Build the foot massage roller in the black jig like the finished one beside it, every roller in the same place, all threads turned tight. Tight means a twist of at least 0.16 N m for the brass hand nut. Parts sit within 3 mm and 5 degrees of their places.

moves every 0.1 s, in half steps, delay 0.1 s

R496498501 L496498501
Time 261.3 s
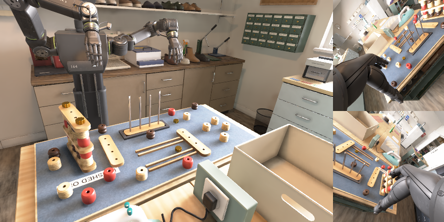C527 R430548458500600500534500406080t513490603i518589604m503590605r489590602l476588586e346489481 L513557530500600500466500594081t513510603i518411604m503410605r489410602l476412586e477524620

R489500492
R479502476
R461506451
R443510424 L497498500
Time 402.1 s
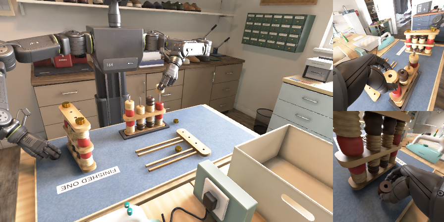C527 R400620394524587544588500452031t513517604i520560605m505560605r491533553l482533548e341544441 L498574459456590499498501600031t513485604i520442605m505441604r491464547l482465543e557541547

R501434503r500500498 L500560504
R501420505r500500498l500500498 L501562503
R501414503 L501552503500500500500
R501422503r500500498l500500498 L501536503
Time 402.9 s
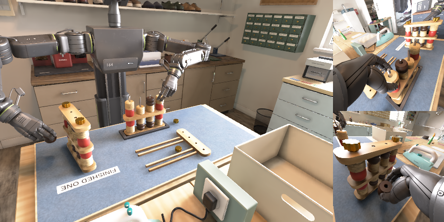C527 R400600394524587543588500452031t513517604i520560605m505560605r492533549l482533544e335539446 L498587459456590499498501600031t513485604i520442605m505441604r491464547l482465543e556547547

hold
hold
R501478503r500501499l500501499 Lt501484497i499508498m500508497
R501456503 L502498504t500495499i500503499m500503499
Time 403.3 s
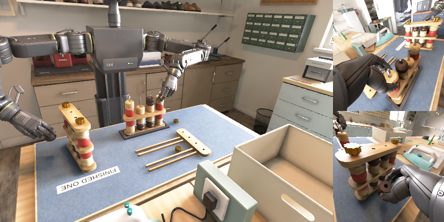C527 R400599394524587543588500452031t513517604i520560605m505560605r492534548l482534544e335539446 L497587459456590499498500600031t512485604i519442605m505441604r491464547l482465543e556547547

R501422503 Lt500501500i500499500m500499500
R501396503 L505498503t500501500i500499500m500499500
R505370508r500501499 L521496503t500501500i500498500m500498500
R513360513 L541494501t500502500i500498500m500498500
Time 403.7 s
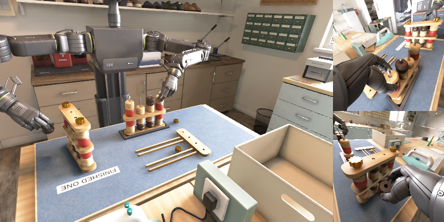C527 R400589394524587543588500452030t513517604i520560605m505560605r492535548l482535543e333538448 L498587459456590499498500600035t513488604i519440605m505440605r491464547l482465543e556547548

R545380534 L567498493499508497500t500504500i500493500m500494500r500501501l500501501
R580412557500500500500 L586508481500520493500t500509500i500488500m500489500r500500503
R608444577 L585526463499538486500t500512500i500484500m500484500r500501504l500502504
R622462585500500500500 L574544447498550480500t500509500l500501503
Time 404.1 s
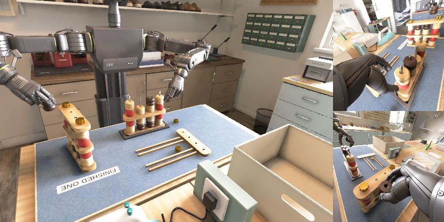C527 R408567400523587543588500452030t513517604i520560605m505560605r492536547l482535543e332535449 L509588457458591502505500600052t512494604i520430605m505431605r492464549l481466544e557547548

R626474590500500500500 L561556437496560476500t500504500m500493500r500502504l501501505
R628478591e533478468 L555560432492562474500r500501504
R628484593498500499500 L552560433489564475500r500501503l501500503
R628490593 L552562433487564476500r500500502
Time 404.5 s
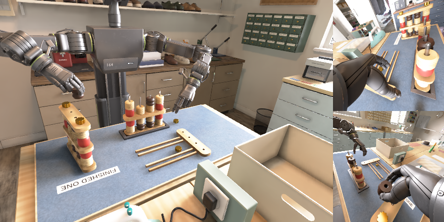C527 R429563414523588543587501452030t513517604i520560605m505560605r492536547l482535543e337532444 L520597446472595512538500593067t512501604i520421605m505421605r492466554l482467549e553551534

R630502594498500499500 L552562436486566477500
R630512594500500500500e582472442 L552562436483564478500
R629524592500500500500e596466441 L549558441483560483500
R626532590 L544552447483554485500
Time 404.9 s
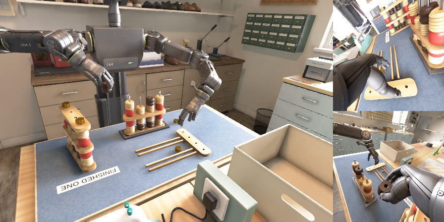C527 R451563429522588542587501451030t513517604i520560605m505560605r492536547l482535543e349527435 L530608435488599511569500572067t512501604i520421605m505421605r492466555l482467550e545557516

R615538585 L535540461487542487500
R599540576498500499500 L523528474490532489500
R578536561 L513514487
R558528544 L505506496496510495500
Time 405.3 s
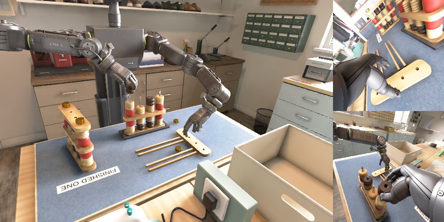C527 R468569440522588541587501451030t513517604i520560605m505560605r492536547l482535543e363524429 L536614428495600506583501555067t512501604i520421605m505421605r492466555l482467550e537558505

R533518527
R515508514
hold
hold
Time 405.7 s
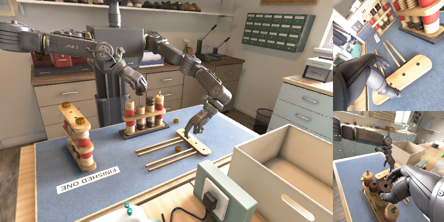C527 R476572446522589541587501451030t513517604i520560605m505560605r492536547l482535543e372524426 L537615427497600505586500551067t512501604i520421605m505421605r492466555l482467550e534558503

hold
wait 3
L497498505
R496500502
L497498505
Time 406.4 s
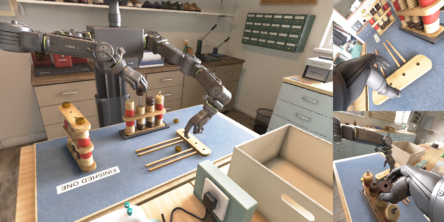C527 R476572446522589541587501451030t513517604i520560605m505560605r492536547l482535543e371524426 L537615427497600505586500551067t512501604i520421605m505421605r492466555l482467550e535558503

hold
R499500502
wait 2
R500502504 L498514503t500495500i500505500m500505500
R500506504 L496530502
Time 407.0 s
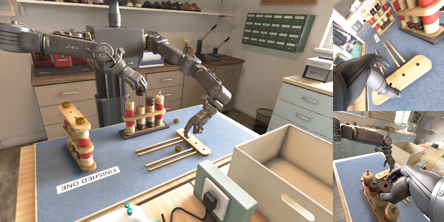C527 R476573445522589541587501451030t513517604i520560605m505560605r492536547l482535543e371524426 L537615427497600505586500551067t512500604i520421605m505421605r492466555l482467550e534558503

R500510504 L496542502t500495500i500505500m500505500
R500512504 L496542502t500495500i500505500m500505500
R498516503 L497534505t500495500i500505500m500505500
R498518503 L497524505t500496500i500505500m500505500
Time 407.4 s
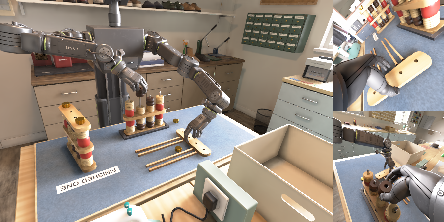C527 R476574446522589541587501451030t513517604i520560605m505560605r492536547l482535543e372525426 L537621427497600505586500551055t513495605i519428605m505427605r492466555l482467550e531560501

Lt500496500i500505500m500505500
R501506503 Lt500496500i501500500m500505500
R501502503 Lt500494500i500503500m500502500
Lt501481497i499509499m500507498r500500498l500500498
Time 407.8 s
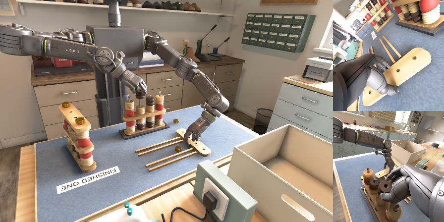C527 R475576446522589541587501451030t513517604i520560605m505560605r492536547l482535543e372526426 L536624427497600505586500551048t513492605i520431605m505432605r492466555l482467550e529561499

Lt502470494i499515498m500513497
Lt503469492i499516497m500515496r500500498
R499512502 L497490505t503468492i499518497m500517496r500500498l501500498
R499534502e505516496 L497478505t503468491r500500498
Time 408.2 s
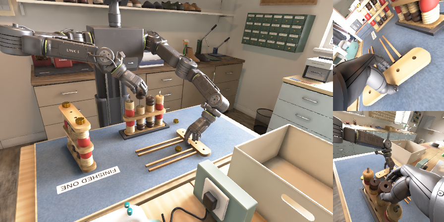C527 R476577446522589541587501451030t513517604i520560605m505560605r492536547l482535543e372527426 L537624427497600505586500551044t513489604i520432605m505432605r492466553l482467548e529561500

R499552502e508520495 L498456503r500500498l501500498
R498556503 L498434503r500500498l500500498e529470517
R498546503t502531489i498483496m500485495 L498418503e533462520
R500526504 L497414505r500500498l500500498
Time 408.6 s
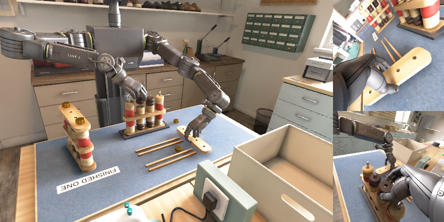C527 R476585446522588541587501451030t513517604i520560605m505560605r492536547l482535543e373530425 L537617427498600505586500551044t513489605i520433605m506432605r492466550l482467545e535558503

L497422505
L497436505
R499500502 L498458503r500499499l500499499
L498476503
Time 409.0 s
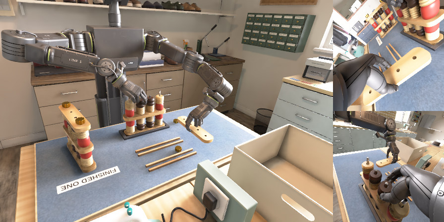C527 R476587446522589541587501451031t512517604i520560606m506561605r492536547l482535543e373531425 L536606427498600504586500551044t513489605i520433605m506432605r492466549l482467544e538553505

hold
Lr500499499l500499499
hold
hold
Rt501516496i499491498m499492498 L498498503500498500500e499492497
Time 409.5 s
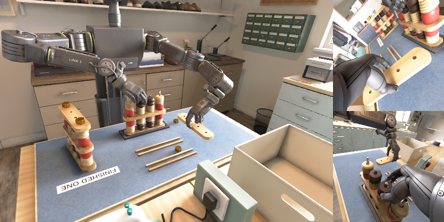C527 R476587446522589541587501451031t512517604i520560606m506561605r492536547l482535543e373531425 L536603427497600505586500551044t513489605i520433605m506432605r492465547l482465543e539552506

R499498502t500499500i500499500m500499500 L496496502500496500500
Ri500501500m500501500 L492490505500490500500
R498494503t500499500i500502500m500502500 L484482507500484500500
R498478503i500503500m500502500 L472468511498472499500
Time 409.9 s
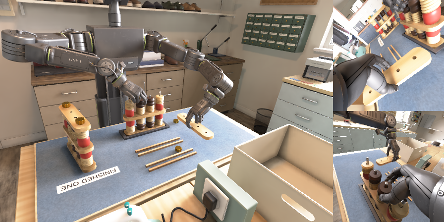C527 R476587446522589541587501451035t512514605i520561606m506562606r492536547l482535543e373531425 L536603427497600505584500554044t513489605i520433605m506432605r492465547l482465543e541551508

R497458501501500498500t500499500i500503500m500503500 L460456516498458499500
R494430487501504498500t500493500i500507500m500507500r500500502l500500502 L449446519500448500500
R488414465500508500500t500489500i500511500m500512500r500499503l500499502 L441442521499440502500
R478432428500516500500t501492500m500508500r500498506l501498505 L437440520499436502500
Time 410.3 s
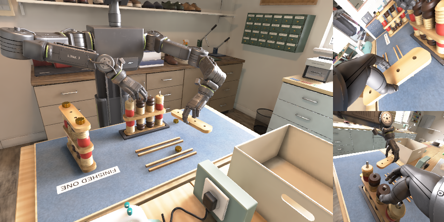C527 R475579444523588541587500450045t512510605i520568606m506568606r492536548l482535544e371526426 L529596429497600504568499573044t513489605i520433605m506432605r492465547l482465543e548547518

R466470398500524500500l500499503 L432442520499436502500e525448540
R462524384500528500500r500500503l500500502e469508509 L428446520499436502500e517448526
R462570384498530499500r500500502l500500501e476532504 L427450521499436502500t504468491r499499499
R467592399498528499500r500500502l501500503 L424454522499434502500
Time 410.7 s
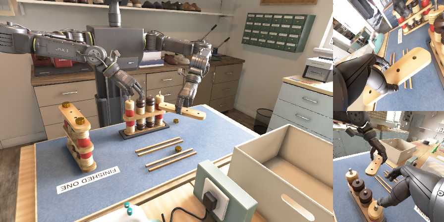C527 R471576428528588538580501440057t513504605i520574606m506574606r492534553l482533547e364527428 L518586432497600502537499593044t513489605i520433605m506432605r492465547l482465543e551539524

R472598415498526499500 L425458525501434503500
R477582437497520501500 L422462525499434502500
R484562457497514501500 L420466524499434502500
R491536476 L418468523499434502500e470464445
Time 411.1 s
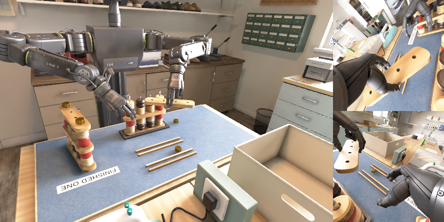C527 R466591413533588533571500429057t513504605i520575606m506574606r492534555l482533550e363534428 L506580436496600501500499600044t514489605i520433605m506433605r491464547l482465542e550534521

R496518491500504500500 L418470523499434502500e459448433
L426474523500440500500e450428432
L434478521500446500500e443424436
L448482517500458500500e448430450
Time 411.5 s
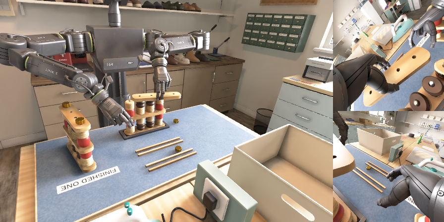C527 R466594411534588533569500428057t513504605i520575606m506574606r492534555l482533550e363535428 L492575440496600499464500593044t514489605i520433605m506433605r491464547l482465542e543523510

L464486513500468500500e457450463
L480492509e473468479
L491494507500492500500e487486490
hold
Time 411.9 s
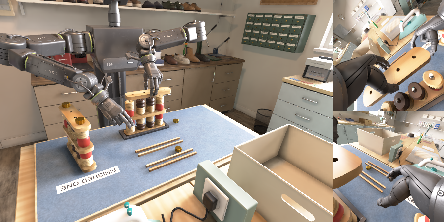C527 R465594411534588533569500427057t513504605i520575606m506574606r492534555l482533550e363535428 L486573441496600498449500586044t514489605i520433605m506433605r491464547l482465542e538517506

hold
hold
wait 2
Lt501468491
hold
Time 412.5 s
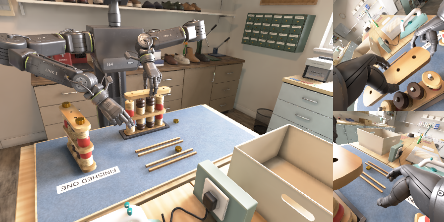C527 R466594411534588532569500427057t513504605i520575606m506574606r492534555l482533550e363535428 L486573441496600498448500585044t514489605i520433605m506433605r491464547l482465542e537516506

L503500502
hold
hold
hold
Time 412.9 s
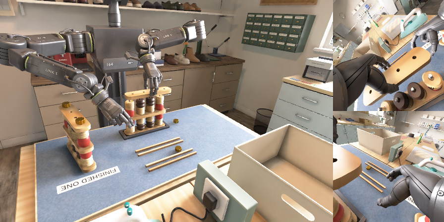C527 R466594411534588532569500427057t513504605i520575606m506574606r492534555l482533550e363535428 L486573441496600498448500585044t513489605i520433605m506433605r491464547l482465542e537517506

L493498515e495484501
L487498525e491470504
L481500535e485456505
R500496504 L478502540e485456505
L479504539502502501500e486464503
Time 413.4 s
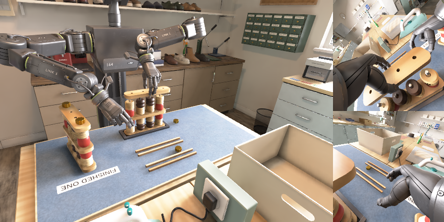C527 R466594411534588532569500427057t513504605i520575606m506574606r492534555l482533550e363535428 L484574445496600498448500585044t513489605i520433605m506433605r491464547l482465542e535510507

L485504533e486470503
L491506523e487476502
L496508514e488480500
L498508508e489484498
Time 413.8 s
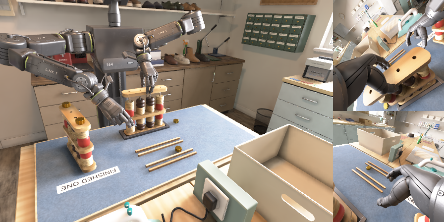C527 R466594411534588532569500427057t513504605i520575606m506574606r492534555l482533550e363535428 L482575449496600498449500586044t513489605i520433605m506433605r491464547l482465542e534507507

L500506504e489484498
L501504503e488482500
L501504503e488484500
L502502501e487484499
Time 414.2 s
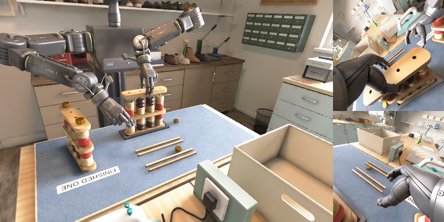C527 R466594411534588532569500427057t513504605i520575606m506574606r492534555l482533550e363535428 L482576450496600499449499586044t513489605i520433605m506433605r491464547l482465542e532503507

Le487484499
L501500503
R501500503 L499502506e487484499
L500502504
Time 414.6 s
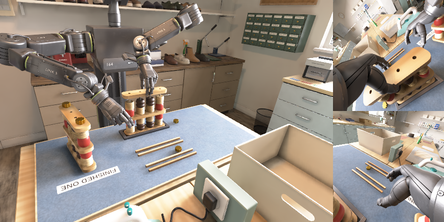C527 R466594411534588532569500427057t513504605i520575606m506574606r492534555l482533550e363535428 L482577450496600499449499586044t513489605i520433605m506433605r491464547l482465542e530500507

L501502503
hold
hold
hold
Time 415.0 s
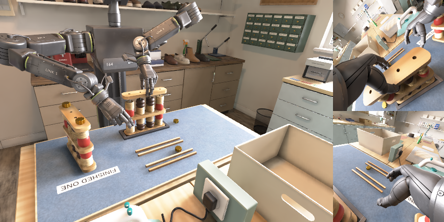C527 R466594411534588532569500427057t513504605i520575606m506574606r492534555l482533550e363535428 L482577450496600499449499586044t513489605i520433605m506433605r491464547l482465542e529499507

L501508503
L500518504
L500526504
L500526504
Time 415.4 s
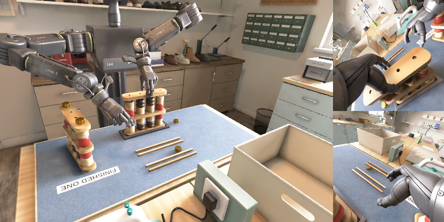C527 R466594411534588532569500427057t513504605i520575606m506574606r492534555l482533550e363535428 L482580450496600499449499586044t513489605i520433605m506433605r491464547l482465542e529501506

L501518503
hold
L501502503
hold
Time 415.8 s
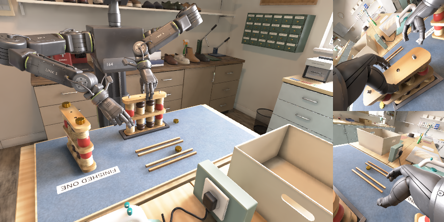C527 R466594411534588532569500427057t513504605i520575606m506574606r492534555l482533550e363535428 L482582450496600499449499586044t513489605i520433605m506433605r491464547l482465542e529502505

hold
R502498504t500505500i500497500m499495500 Lt501483497i499509499m500508498
L501498503t501500500i500501500m500501500
Rt500505500i500496500 Lt500501500i500499500m500499500
R502500504497498501500i500497500 L501494503t500501500i500498500m500498500
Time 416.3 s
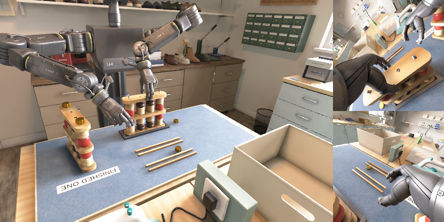C527 R466594411534588532569500427050t513508605i520572606m505569606r492534555l482533550e364535428 L482582450496600499449499586047t513492604i520432605m506432605r491464547l482465542e529502505

Rt500503500i500499500m500498499 L501478503i500498500m500498500
Rt500512499i499495500m500493499r500500499l500500499 L505458503499502497500
R510500503497494501500t500502500i500499500m500498500r500500501l500499500 L531440502499510497500t500494500i499503500m499502500r500502509l501502507e522470548
R520504502493488503500t500497500i500499500m500502500 L563432500501520498500t500486499i499507500m499507499r500502507l501502506e546476579
